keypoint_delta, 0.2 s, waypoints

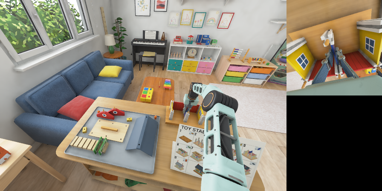R 365 726 672, 3 99 13, -98 0 20, 11. Base. Camera 810, 0 63 77, 100 0 0

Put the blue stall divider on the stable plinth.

R500500500505500500494500502 B500500500
